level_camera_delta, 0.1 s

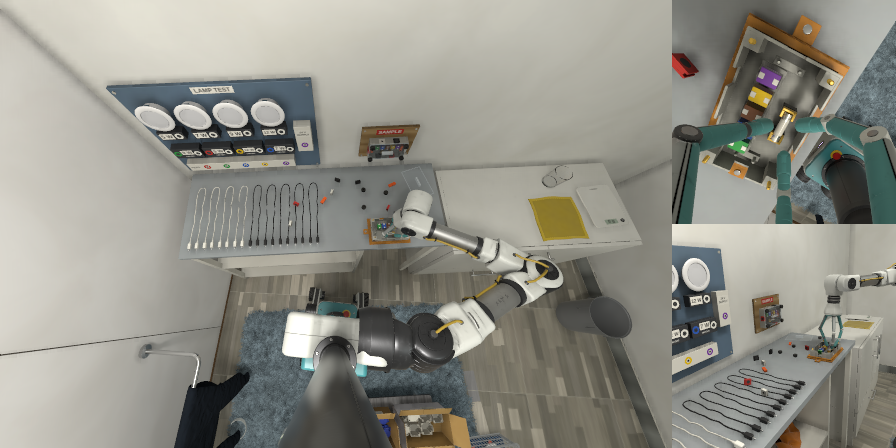R 237 990 320, -7 100 0, -1 0 -100, 31, tips 0 -19 200, 17 10 200, -22 13 200. Base. Camera 1041, 0 94 34, 100 0 0

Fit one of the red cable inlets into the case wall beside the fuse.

R499481518497530499496t500500500i500499500m505497500 B500500500
